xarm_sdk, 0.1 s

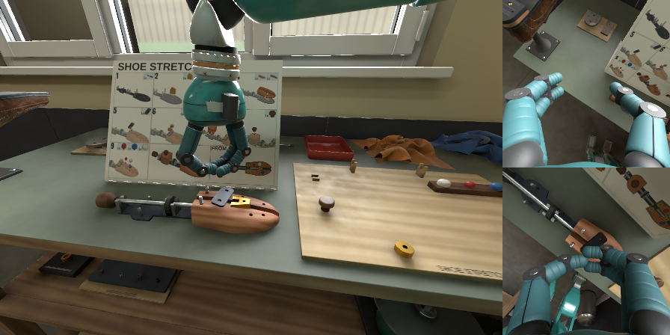R 487 14 93, 3 9 -100, 49 -87 -6, 0, tips 0 -6 129, 12 3 130, -12 3 130. L 507 349 259, 60 16 -79, 26 -97 0, 69, tips 0 44 145, 12 -43 147, -12 -43 147. Base. Head -7 28. Camera 197 -11 253, 88 -11 -46, -12 -99 0
right.set_servo_cartesian([486.9, 13.7, 93.2, -176.3, -4.2, 29.0])
right.set_gripper_position(0)
right.move_thumb(0.0, -6.2, 128.8)
right.move_index(11.5, 3.4, 130.4)
right.move_middle(-11.5, 3.3, 130.3)
left.set_servo_cartesian([506.7, 349.0, 259.2, 179.8, -38.3, 15.0])
left.set_gripper_position(468)
left.move_thumb(0.0, 43.9, 145.5)
left.move_index(11.5, -42.6, 146.7)
left.move_middle(-11.5, -42.5, 146.6)
base.move(0.0, 0.0, 0.0)
head.move(-7.0, 27.5)

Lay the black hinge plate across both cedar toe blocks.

right.set_servo_cartesian([485.2, 7.2, 94.3, -176.5, -6.7, 41.6])
right.set_gripper_position(1)
right.move_thumb(0.0, -5.0, 128.3)
right.move_index(11.5, 1.9, 130.1)
right.move_middle(-11.5, 2.6, 129.1)
left.set_servo_cartesian([506.6, 348.8, 259.1, 179.9, -38.3, 15.0])
left.set_gripper_position(470)
left.move_index(11.5, -42.7, 146.7)
left.move_middle(-11.5, -42.9, 146.7)
head.move(-6.9, 27.5)
